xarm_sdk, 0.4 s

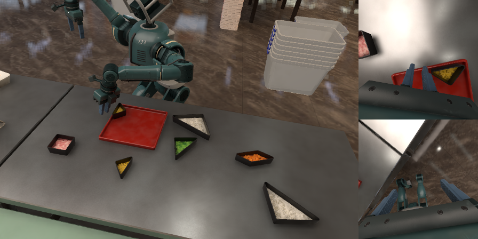R 378 -175 255, 0 0 -100, 0 -100 0, 110. L 501 293 79, 18 -17 -97, -97 -19 -15, 20. Base. Camera 892 1172 837, -54 -54 -65, -75 66 7
right.set_servo_cartesian([377.7, -175.4, 255.3, -180.0, -0.1, 0.0])
right.set_gripper_position(850)
left.set_servo_cartesian([501.1, 292.8, 78.6, -171.1, -11.4, -80.9])
left.set_gripper_position(156)
base.move(0.0, 0.0, 0.0)

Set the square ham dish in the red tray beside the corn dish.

right.set_servo_cartesian([377.7, -175.4, 255.1, -180.0, 0.0, 0.0])
left.set_servo_cartesian([611.6, 306.0, 80.6, -171.9, -25.1, -64.4])
